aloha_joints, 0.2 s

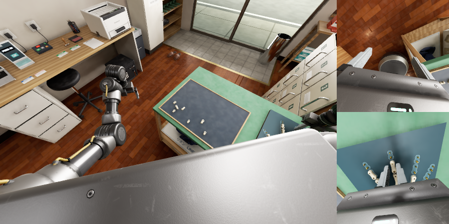R joints 74 92 -117 60 -52 20 -64, 203 -813 44, 0 0 -100, -78 -63 0, 19. L joints 38 -10 0 74 -20 -113 24, 614 154 70, 0 0 -100, 0 -100 0, 110. Torso joints 762. Base. Camera 116 -14 662, 50 -10 -86, -20 -98 0
[0.656, -0.167, 0.008, 1.293, -0.353, -1.978, 0.423, 1.00, 1.299, 1.599, -2.044, 1.040, -0.899, 0.355, -1.111, 0.17, 0.762, 0.000, 0.000, 0.000]

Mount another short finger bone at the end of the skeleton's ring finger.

[0.656, -0.167, 0.008, 1.293, -0.353, -1.978, 0.422, 1.00, 1.352, 1.647, -1.958, 1.119, -1.018, 0.265, -1.089, 0.17, 0.762, 0.000, 0.000, 0.000]
